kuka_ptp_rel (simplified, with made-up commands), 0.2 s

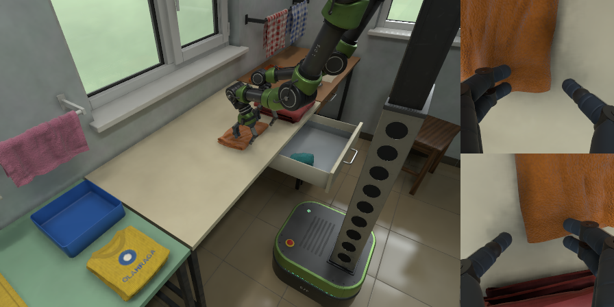R joints -15 13 65 10 -109 18, 470 -101 203, 13 0 -99, 99 -3 13, 61, tips 0 -39 145, 12 38 147, -12 39 147. L joints -16 14 63 8 -109 15, 475 94 203, 13 -1 -99, -99 3 -13, 60, tips 0 39 146, 12 -39 147, -12 -38 147. Torso joints 772. Base. Camera -108 1026 979, 46 -64 -62, -82 -57 -3

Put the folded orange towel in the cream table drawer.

R: PTP_REL {A1 0.04, A2 1.18, A3 -4.08, A4 -0.41, A5 2.78, A6 -1.25}
R: GRIP(56.9)
R: SET_thumb({thumb_x 0.0, thumb_y 0.4, thumb_z 0.0})
R: SET_index({index_x 0.0, index_y 0.2, index_z 0.0})
R: SET_middle({middle_x 0.0, middle_y 0.2, middle_z 0.0})
L: PTP_REL {A1 -0.03, A2 0.30, A3 -2.85, A4 0.29, A5 2.94, A6 0.17}
L: GRIP(56.7)
L: SET_thumb({thumb_x 0.0, thumb_y 0.5, thumb_z 0.0})
L: SET_index({index_x 0.0, index_y -0.2, index_z 0.0})
L: SET_middle({middle_x 0.0, middle_y -0.2, middle_z 0.0})
